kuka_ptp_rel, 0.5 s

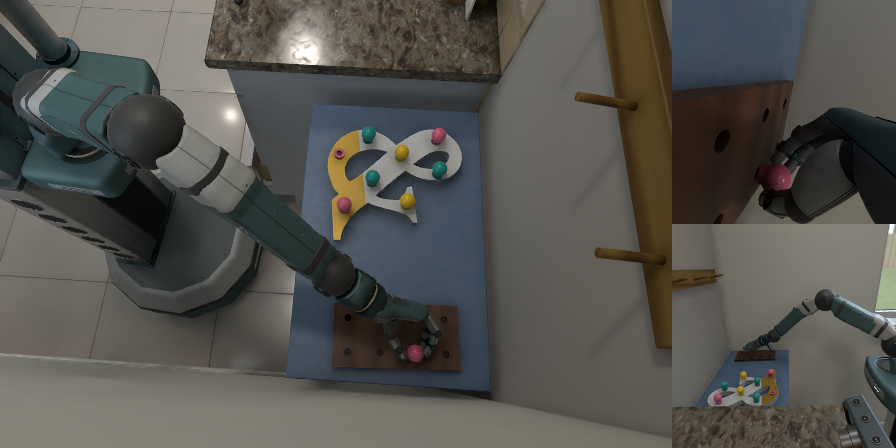R joints 22 56 78 -16 -67, 773 -312 40, 35 -73 -58, 90 43 0, 26, tips 15 27 124, 24 68 126, 6 68 125. Torso joints 550. Base. Camera 633 -366 895, -5 31 -95, 99 16 0

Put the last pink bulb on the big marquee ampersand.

PTP_REL {A1 -2.61, A2 -11.92, A3 11.58, A4 0.25, A5 0.26}
GRIP(10.7)
SET_thumb({thumb_x 0.1, thumb_y 2.1, thumb_z -0.3})
SET_index({index_x 0.0, index_y -0.3, index_z -0.9})
SET_middle({middle_x 0.0, middle_y -1.1, middle_z -0.5})
